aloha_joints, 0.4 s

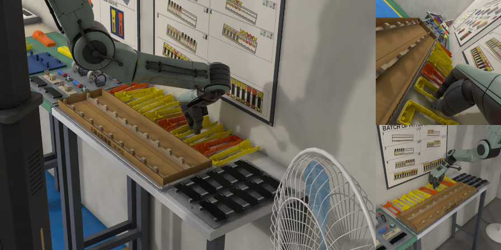R joints 51 15 61 45 -78 -115, 482 -264 19, 21 -5 -98, 64 76 10, 0, tips 20 47 149, 22 65 150, 8 53 89, -13 48 79. Torso joints 829. Base. Camera -1048 -807 870, 83 31 -46, 36 -93 2
[0.890, 0.258, 1.062, 0.784, -1.368, -2.005, 0.00, 0.020, 0.047, 0.149, 0.022, 0.065, 0.150, 0.008, 0.053, 0.089, -0.013, 0.048, 0.079, 0.829, 0.000, 0.000, 0.000]

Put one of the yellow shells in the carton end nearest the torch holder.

[0.879, 0.213, 1.240, 0.767, -1.459, -1.898, 0.00, 0.020, 0.055, 0.146, 0.023, 0.059, 0.148, 0.008, 0.053, 0.082, -0.013, 0.048, 0.074, 0.829, 0.000, 0.000, 0.000]
